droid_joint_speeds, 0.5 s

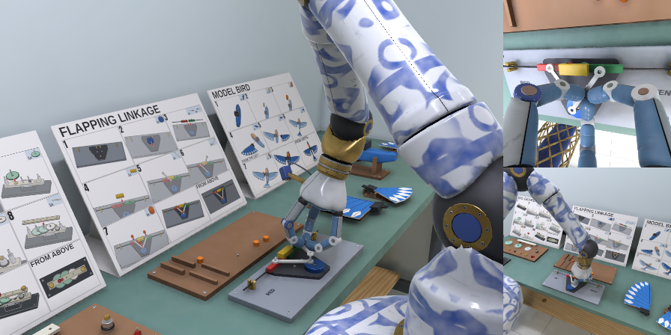R joints -4 42 -41 116 61 53 27, 452 -129 43, 12 29 -95, -24 -92 -31, 4, tips 0 -12 133, 8 5 131, -7 5 131. Torso joints 523. Base. Camera -156 478 485, 74 -59 -32, -62 -79 1

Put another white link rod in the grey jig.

[0.01, 0.02, 0.01, 0.00, 0.02, -0.01, -0.01, 0.99, 0.000, 0.000, 0.000, 0.000, 0.000, 0.000, 0.000, 0.000, 0.000, 0.000, 0.000, 0.000, 0.000]
